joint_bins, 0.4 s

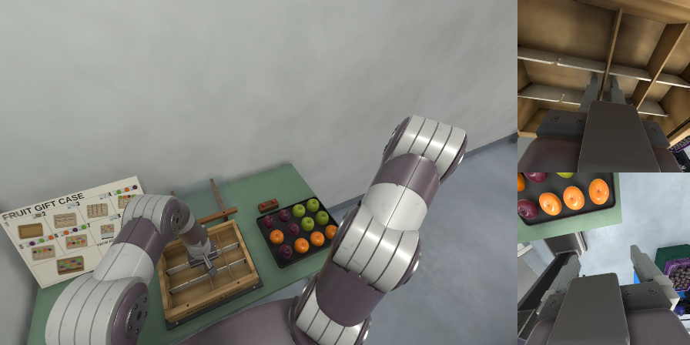R joints 60 22 28 103 0 27 -60, 239 -500 208, 0 0 -100, 0 -100 0, 94. L joints -28 54 31 80 0 15 28, 409 3 32, 0 0 -100, 0 -100 0, 24. Torso joints 812. Base. Camera 16 -35 889, 63 -28 -72, -40 -92 0

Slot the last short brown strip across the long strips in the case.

128 128 128 128 128 128 128 255 128 119 128 135 128 130 128 64 128 128 128 128
